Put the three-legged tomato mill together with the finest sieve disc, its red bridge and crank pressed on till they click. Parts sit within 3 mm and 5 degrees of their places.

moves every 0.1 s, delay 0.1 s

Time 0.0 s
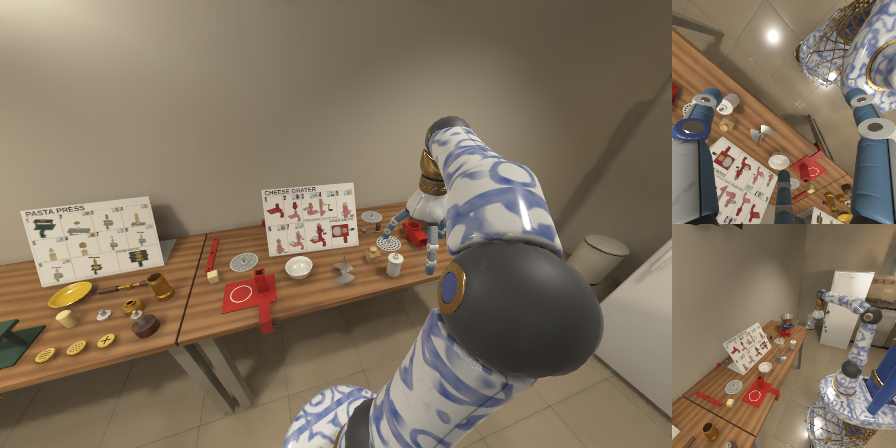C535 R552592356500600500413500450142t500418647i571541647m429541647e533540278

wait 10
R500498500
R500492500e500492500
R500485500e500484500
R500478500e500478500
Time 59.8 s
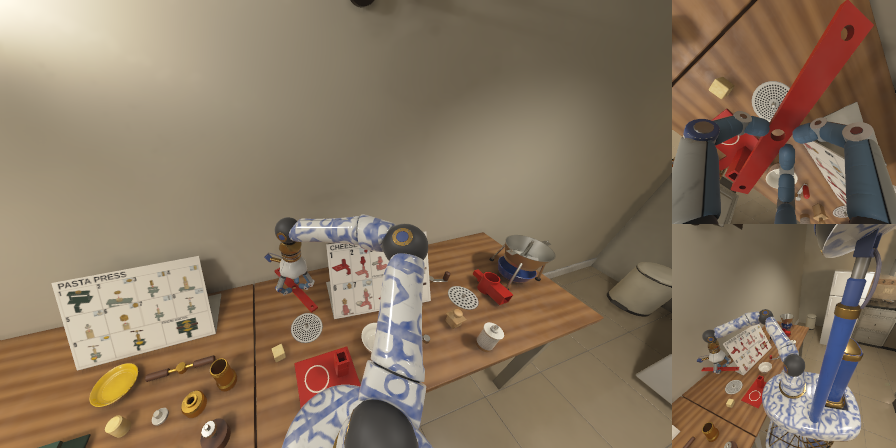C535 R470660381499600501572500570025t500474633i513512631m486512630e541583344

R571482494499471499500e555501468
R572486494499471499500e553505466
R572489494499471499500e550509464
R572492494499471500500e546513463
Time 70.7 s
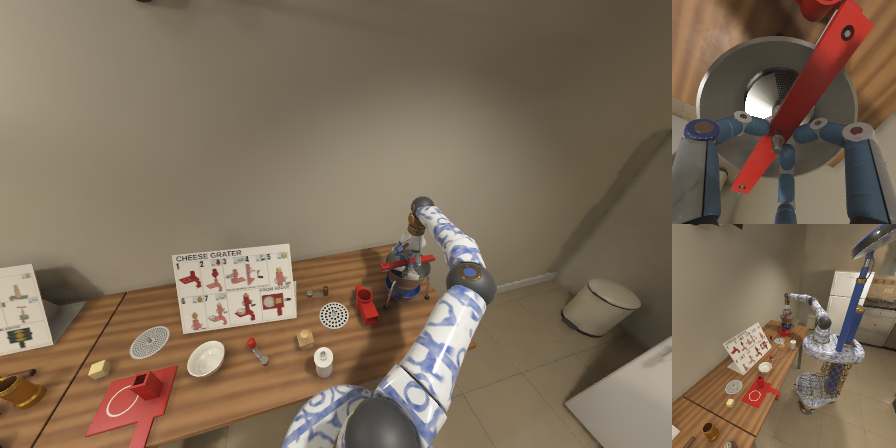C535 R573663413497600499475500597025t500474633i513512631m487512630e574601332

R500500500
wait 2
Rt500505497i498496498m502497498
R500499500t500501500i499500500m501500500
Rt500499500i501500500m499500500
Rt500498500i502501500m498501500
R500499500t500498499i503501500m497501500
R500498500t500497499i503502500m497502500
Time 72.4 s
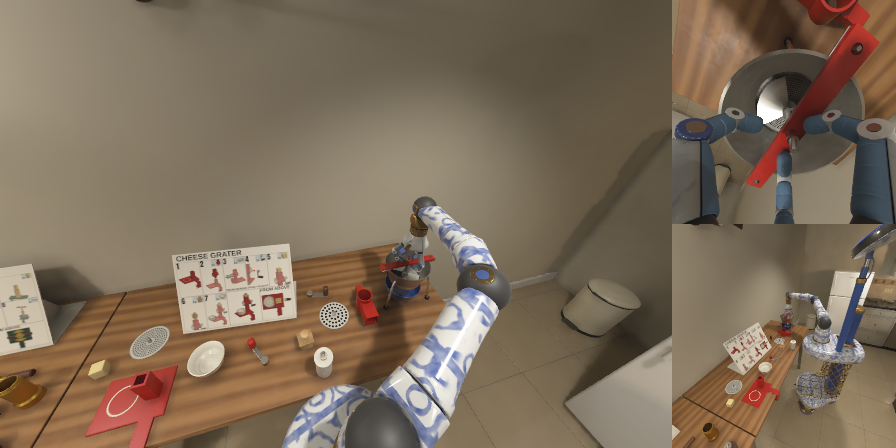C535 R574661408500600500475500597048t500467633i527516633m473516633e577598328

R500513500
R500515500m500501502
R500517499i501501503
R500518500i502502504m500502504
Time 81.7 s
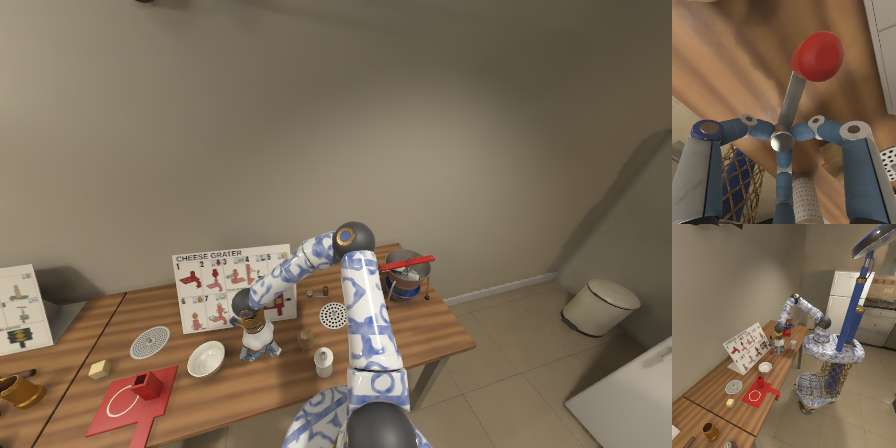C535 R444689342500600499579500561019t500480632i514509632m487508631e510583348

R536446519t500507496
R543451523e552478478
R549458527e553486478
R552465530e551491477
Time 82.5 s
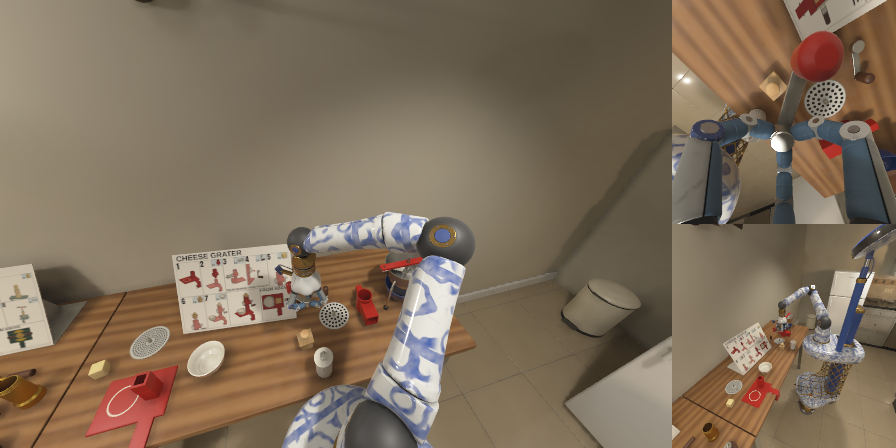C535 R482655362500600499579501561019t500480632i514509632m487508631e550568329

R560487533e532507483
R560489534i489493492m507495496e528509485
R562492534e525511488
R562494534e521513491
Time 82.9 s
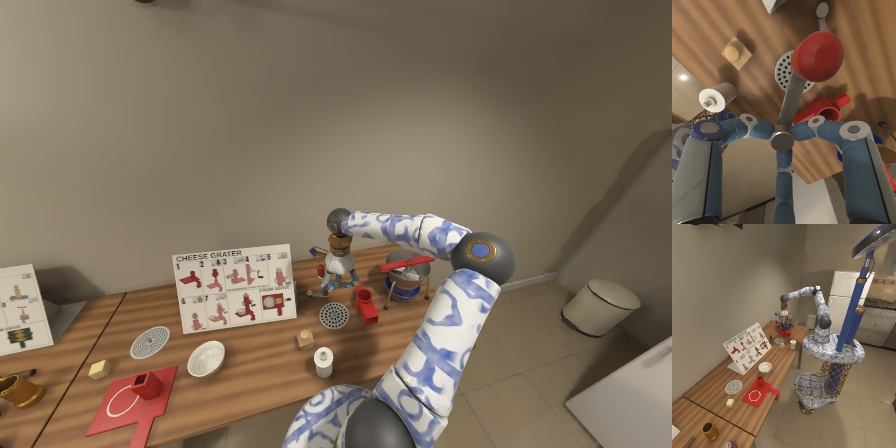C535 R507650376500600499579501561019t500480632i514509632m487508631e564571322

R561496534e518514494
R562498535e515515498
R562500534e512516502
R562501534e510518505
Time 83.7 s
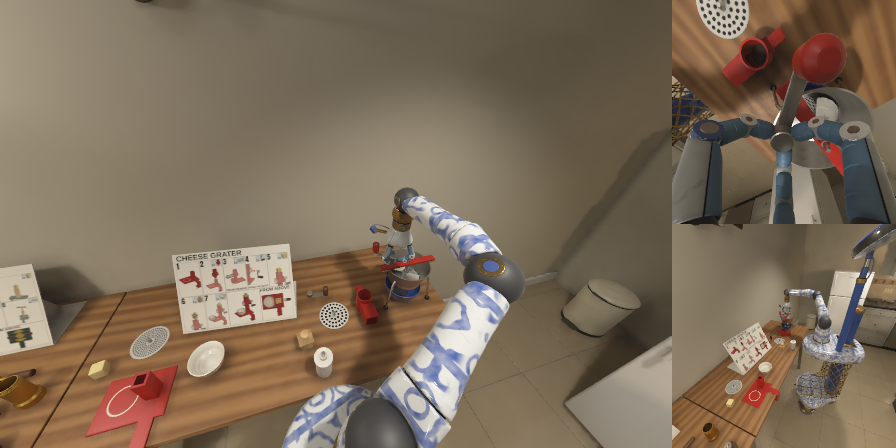C535 R558649402499600499579501561019t500480632i514509632m486508632e574585323

R540505522
R529504517
R516503510
hold
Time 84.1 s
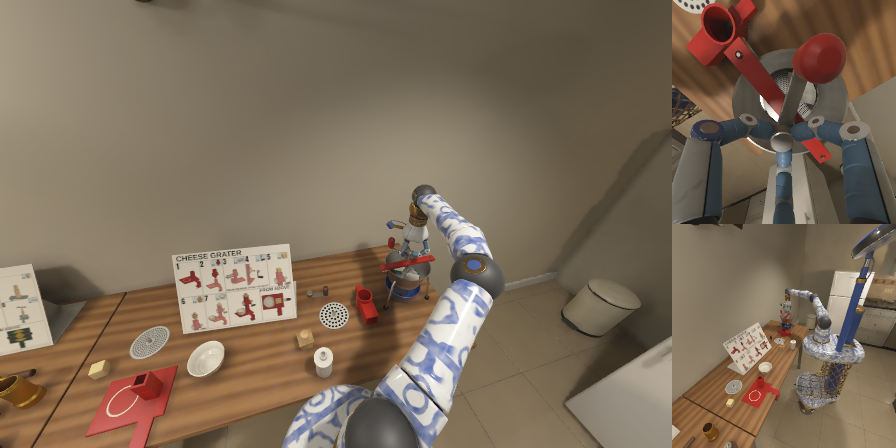C535 R573651410500600499579501561019t500480632i514509632m486508632e573592329

hold
hold
R502505502506500503500i489492491m507496497
R504511504510500506500
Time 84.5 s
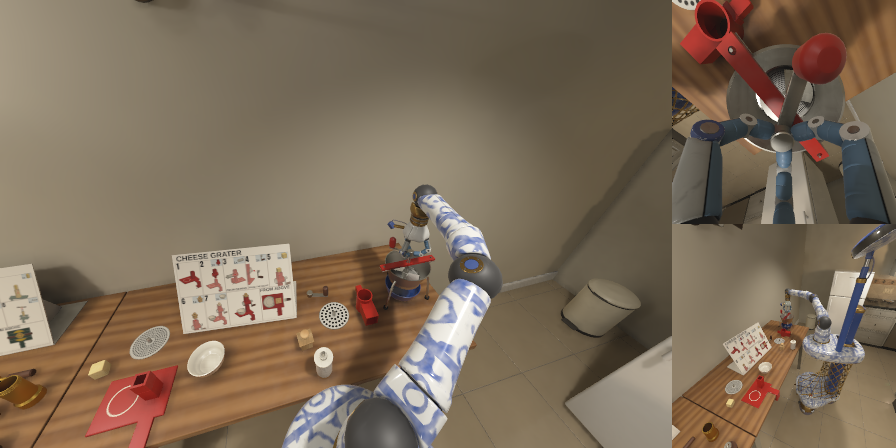C535 R574651411500600500579500561019t500480632i514509632m486508632e572592330

R504513502508500505500
R501512501
R498511500
R499510499
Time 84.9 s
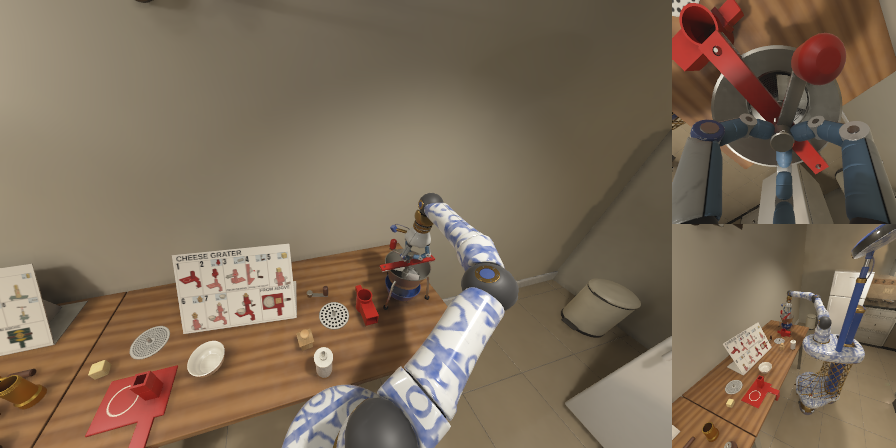C535 R574656412495599509579499561019t500480632i514509632m487508632e578594325

R500506499
hold
hold
R500504500t500513492i483488484m513491490
R500508500t500520486i476484474m522487481
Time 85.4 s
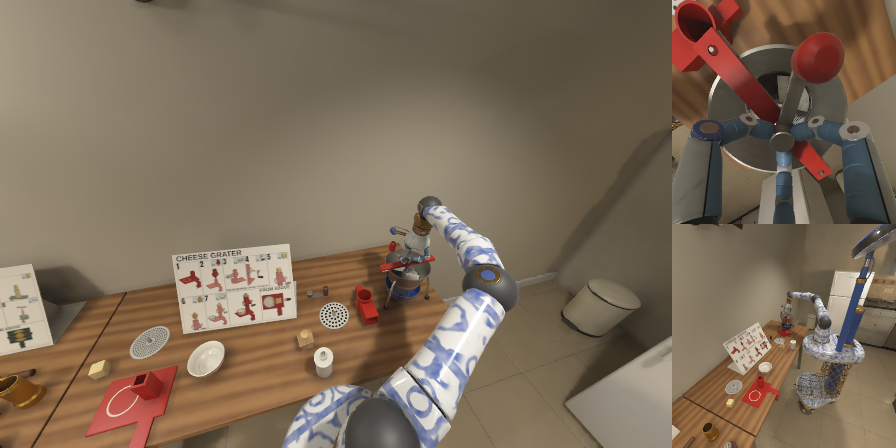C535 R574658412495599509579499561019t500480632i514509632m487508632e578595325

R501511500t500521485i474484472m523486479
R501514500i475483472m523485479
R501516500i475484476m524485476
R501519500
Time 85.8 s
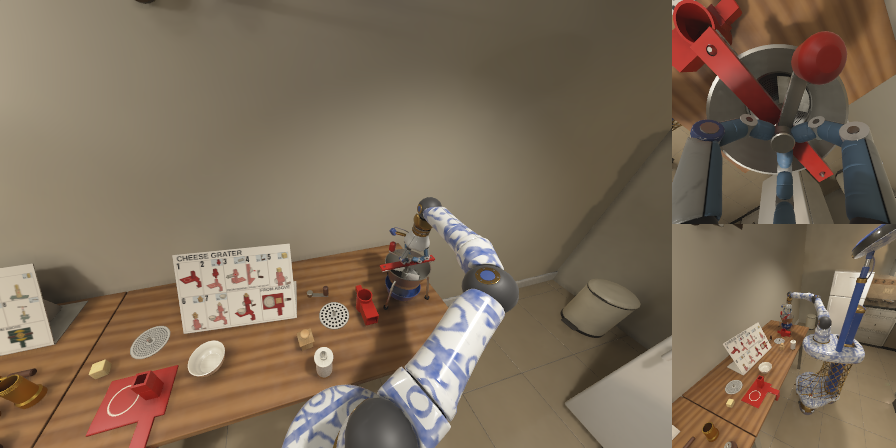C535 R574659412495599509579498561018t500481631i513510631m487509631e579596326

R501520500t500520487
R502520500
R501501502500500500500
hold
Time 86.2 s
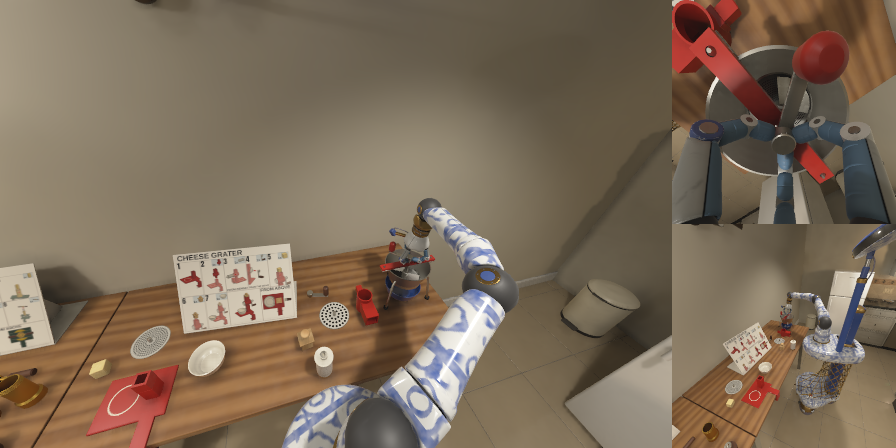C535 R574660413495599510579498561019t500481629i513510630m487510629e579596326

hold
hold
hold
R500502501
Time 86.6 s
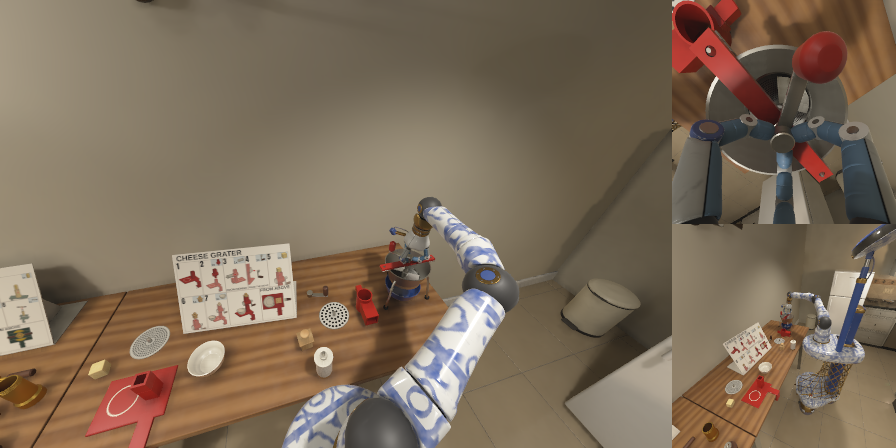C535 R574659412495599510579498561018t500481631i513509631m487509631e578595325

R500501501
R500500500
R500498500
R501495499
R501494499500499500500
Rt500521484i475484474
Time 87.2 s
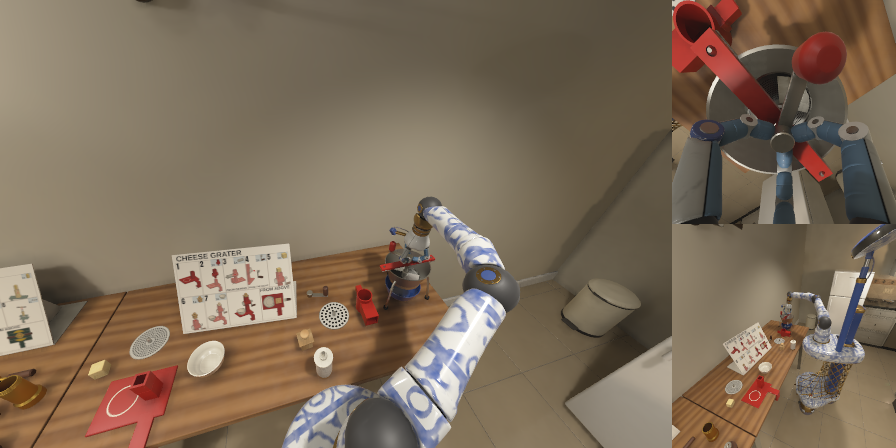C535 R574659412495599509579498561018t500481631i513509632m487508631e578595325

hold
hold
R500501500
R500503500
R500503500
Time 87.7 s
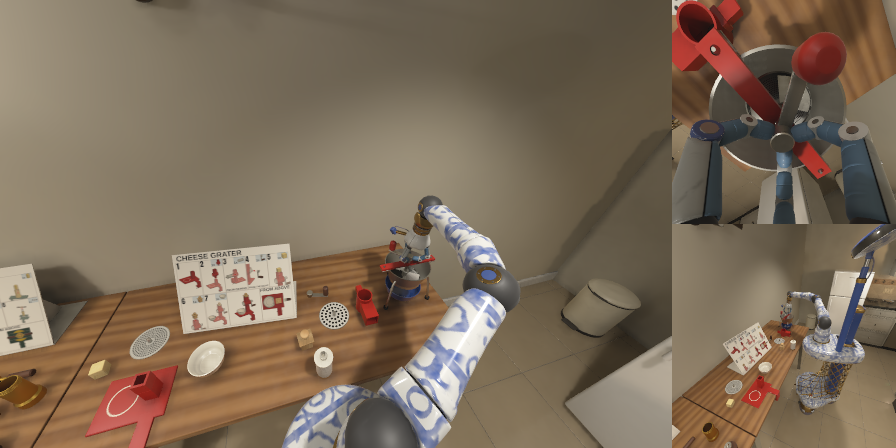C535 R574658412495599509579498561018t500481632i513509632m487508631e578595325

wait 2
Rt500516489i480487482m520488482
R500498499t500506497i492495495m508495495
Rt500499500i500500501m500500501
Rt500499500i501501500m499501500
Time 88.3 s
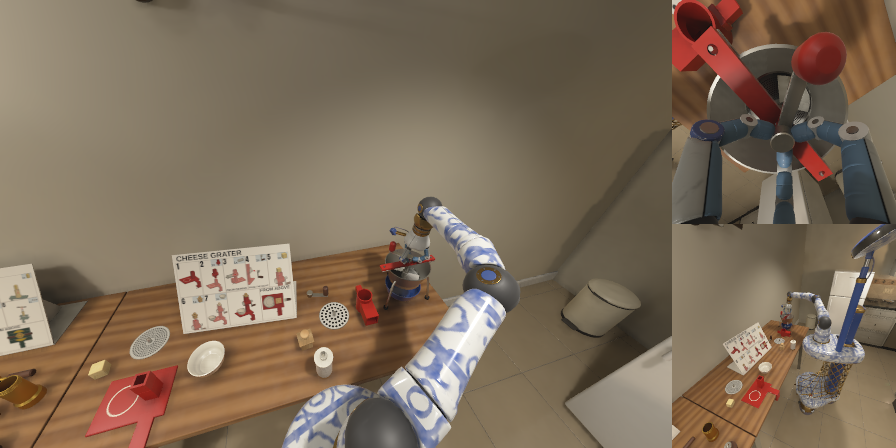C535 R574659412495599509579498561018t500481632i513509632m487508632e578595325

R500499500t500498500i501501500m498501500
R500497500t500498499i501501499m498501499
R500485500t500495499i506503499m494503499
R500471499t500488500i512506499m489506500
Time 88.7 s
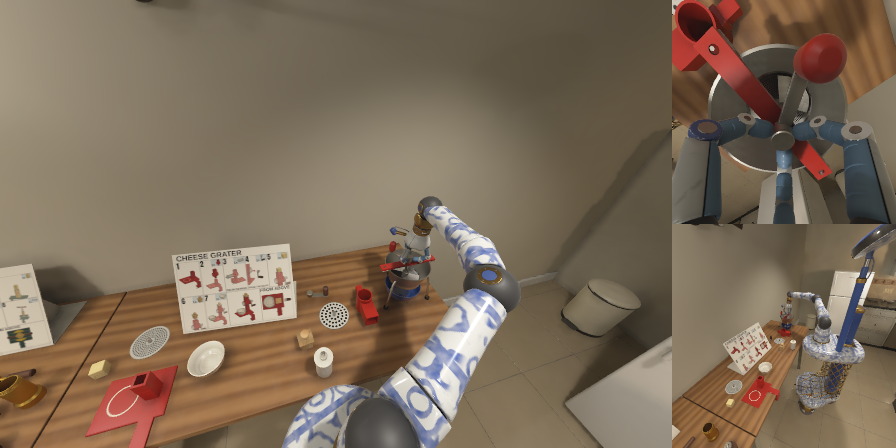C535 R574658412495599509579498561023t500478632i515511633m485509632e578595325

R498459495t500490502i513506500m488506501
R495453490i509504501
R490453479t500499501i504501501
R486456470m498501501
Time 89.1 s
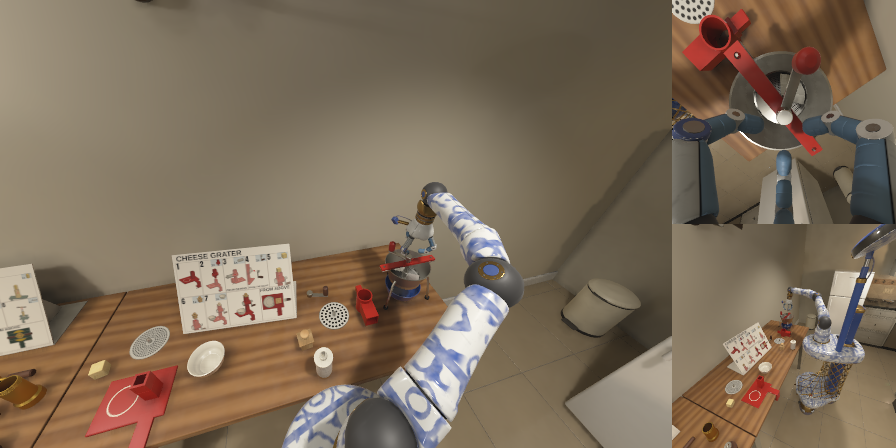C535 R573643410495599510579498561047t500467633i527516632m474515632e576588323

R487465470
R489475476
R494487487499500501500
hold
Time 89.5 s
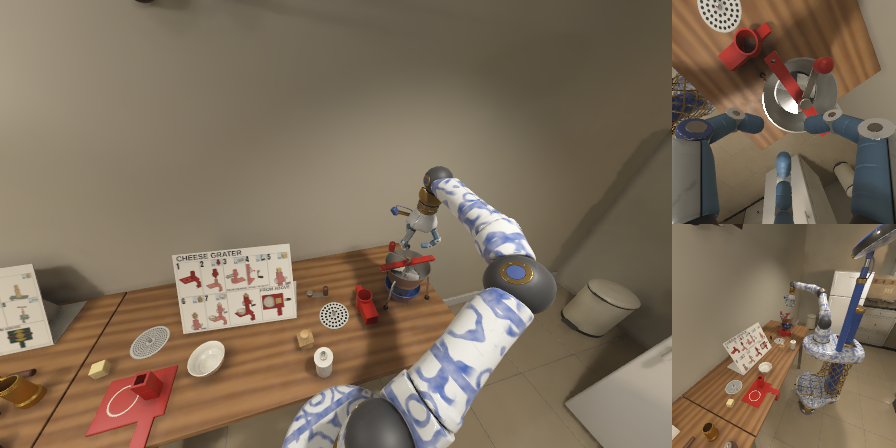C535 R568628399495599510579498561049t500468633i528516633m472516633e577577313

hold
hold
hold
hold
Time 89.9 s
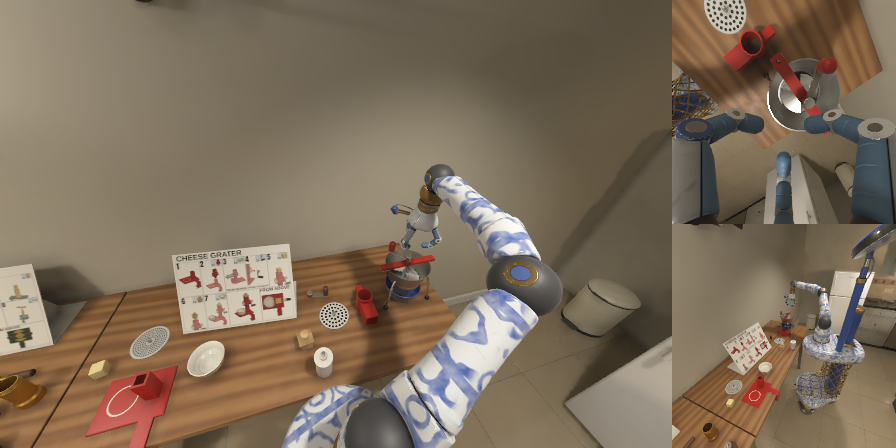C535 R568627397495599509579498561049t500468633i528516633m472516633e576576312

hold
hold
hold
hold
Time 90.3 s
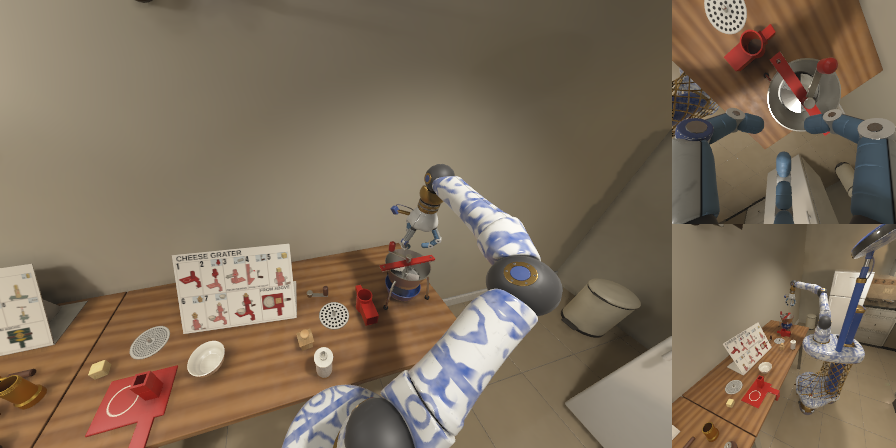C535 R568627398495599509579499561049t500468633i528516633m472516633e576576312

hold
hold
hold
hold
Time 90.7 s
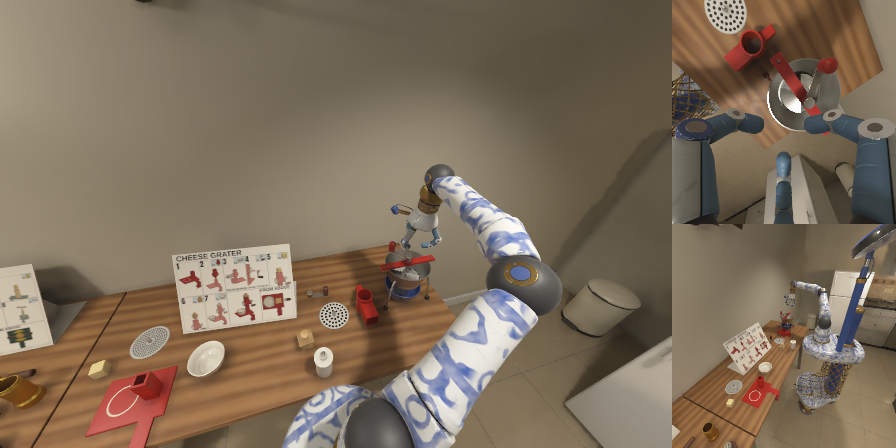C535 R568627398495599509579499561049t500468633i528516633m472516633e576576312

done
